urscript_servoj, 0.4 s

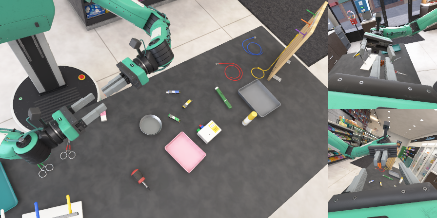R joints 62 13 -53 77 -41 54 -103, 624 134 283, -23 97 11, 84 14 52, 78. L joints 49 48 -29 103 120 -63 -70, 605 179 291, 16 -96 -23, -91 -5 -41, 10. Torso joints 581. Camera 986 69 920, -35 33 -88, 49 86 13
servoj([1.0879, 0.2267, -0.9302, 1.3491, -0.7176, 0.9427, -1.7907]) # right
rq_move(74) # right
servoj([0.8607, 0.8350, -0.4986, 1.7893, 2.0934, -1.1015, -1.2155]) # left
rq_move(232) # left
set_torso([0.581])

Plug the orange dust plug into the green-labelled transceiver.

servoj([0.9934, 0.1153, -0.8455, 1.3046, -0.6115, 0.9187, -1.8340]) # right
servoj([0.9154, 0.8175, -0.5090, 1.7864, 2.0874, -1.1014, -1.1675]) # left
rq_move(234) # left
